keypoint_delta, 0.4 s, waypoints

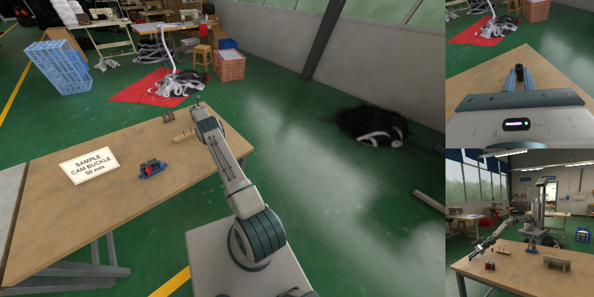R -172 632 951, -6 44 89, 100 0 7, 15. Base. Camera 665, 0 75 66, 100 0 0

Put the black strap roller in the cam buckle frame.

R499485497515500501485500499 B500500500
